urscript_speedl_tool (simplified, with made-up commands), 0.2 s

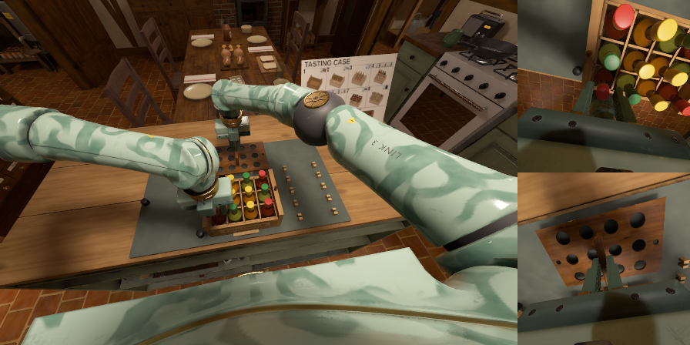R -87 479 451, -1 100 -1, 99 1 16, 11. L -115 434 180, -1 100 0, 99 1 16, 34. Base. Camera 571, 0 82 58, 100 0 0

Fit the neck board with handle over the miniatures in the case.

right: speedl(in_tool([-0.003, 0.003, -0.023, 0.00, 0.00, 0.00]), a=5)
right: rq_move(255)
left: speedl(in_tool([0.001, -0.001, -0.028, 0.00, 0.00, 0.00]), a=5)
left: rq_move(176)
set_base([0.000, 0.000, 0.00])
